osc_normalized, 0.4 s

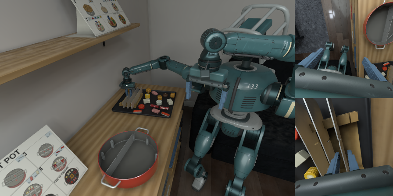R 124 -762 50, 0 0 -100, 39 -92 0, 22. L 413 -52 402, 0 0 -100, 0 -100 0, 110. Base. Camera 919 112 725, -65 -56 -52, -62 78 -6

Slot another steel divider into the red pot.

[0.000, 0.000, 0.000, 0.000, 0.000, 0.000, 1.00, 0.000, 0.000, 0.000, 0.000, 0.000, 0.000, -1.00, 0.000, 0.000, 0.000]
